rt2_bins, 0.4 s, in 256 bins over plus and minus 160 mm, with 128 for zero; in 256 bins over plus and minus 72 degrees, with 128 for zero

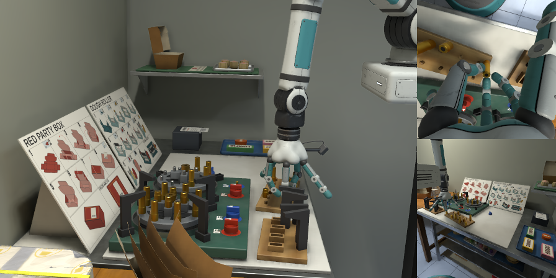R 398 175 73, 0 0 -100, 67 74 0, 20, tips 0 -18 147, 112 -36 130, 11 15 147, -11 15 147, -113 -36 129. Base. Camera 497 1464 525, 9 -97 -24, -100 -9 2

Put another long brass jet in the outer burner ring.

0 128 128 127 128 128 128 255 128 127 128 128 128 128 129 128 128 129 126 127 128 128 128 128 128 128
